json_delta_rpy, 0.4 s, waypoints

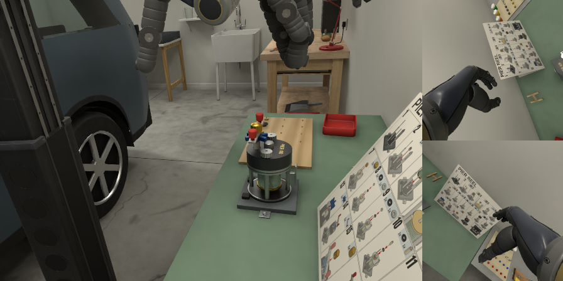R 369 -393 1248, 0 0 -100, 100 0 0, 96, tips 15 -12 123, 21 106 124, 4 106 125, -13 107 122, -28 104 102. L 587 -43 1275, 40 26 -88, -16 96 21, 28, tips 15 -25 124, 24 -68 125, 6 -68 126, -10 -40 66, -21 -39 60. Base. Camera 389 -649 1288, -11 90 -42, 99 8 -8

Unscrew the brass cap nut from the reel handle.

{"right": {"position": {"x": -0.1, "y": 0.0, "z": 0.1}}, "left": {"position": {"x": -65.7, "y": 3.5, "z": -102.3}, "rotation": {"roll": 0.9, "pitch": 13.0, "yaw": -25.4}, "thumb": {"thumb_x": -0.4, "thumb_y": 0.0, "thumb_z": 0.2}, "middle": {"middle_x": 0.8, "middle_y": -0.3, "middle_z": -0.2}, "ring": {"ring_x": -0.1, "ring_y": 0.0, "ring_z": 0.0}, "little": {"little_x": 0.3, "little_y": 0.0, "little_z": 0.1}}}
